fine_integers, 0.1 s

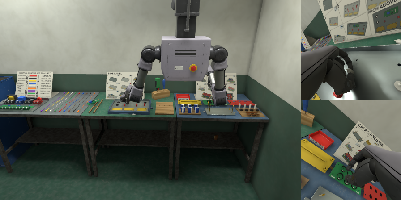R 461 -308 1006, 0 0 -100, 100 0 0, 3, tips 15 33 124, 22 60 126, 5 43 75, -11 40 66, -27 38 60. L 485 489 803, 4 2 -100, -71 -70 -5, 1, tips 14 -34 107, 22 -56 108, 5 -45 63, -12 -43 56, -28 -40 51. Base. Camera -1225 139 1599, 91 6 -40, 6 -100 -1
46102,-30821,100594,-22251,-22168,45,344,1516,3307,12418,2154,5956,12570,500,4346,7464,-1128,3986,6641,-2703,3758,5978,48533,48927,80286,-28638,11988,-505,86,1401,-3434,10680,2168,-5570,10823,500,-4469,6265,-1175,-4257,5553,-2780,-4040,5084,0,0,0

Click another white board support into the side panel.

46002,-30931,100630,-22251,-22168,64,364,1564,3268,12461,2143,6025,12521,500,4329,7427,-1129,3986,6651,-2705,3758,5997,48041,48726,79291,-28749,11982,-388,0,1714,-5178,9833,2018,-4017,9824,500,-4476,6264,-1162,-4241,5576,-2738,-3966,5143,-8,-5,-1
